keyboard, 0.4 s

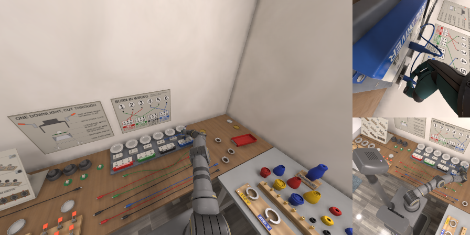R 85 690 790, 4 44 90, -99 -9 9, 0, tips 15 31 89, 16 49 91, 5 38 53. Base. Camera 756, 0 57 82, 100 0 0

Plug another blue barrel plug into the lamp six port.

> f6
